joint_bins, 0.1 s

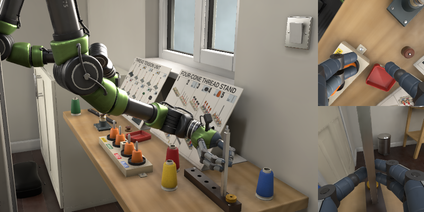R joints -14 3 62 -90 -61 -148, 492 -349 117, 0 -96 -27, -100 0 0, 7, tips 0 -12 145, 12 12 146, -12 12 147. L joints -8 -31 120 -32 -64 -124, 317 240 121, 0 0 -100, 77 64 0, 42, tips 0 30 145, 12 -29 146, -12 -29 146. Torso joints 726. Base. Camera 28 -1095 513, 33 90 -27, 94 -34 1

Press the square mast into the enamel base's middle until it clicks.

128 128 128 128 128 128 0 128 128 128 128 128 128 128 128 128 128 128 128 128 128 128 85 128 128 128 128 128 128 128 128 128 128 128 128 128
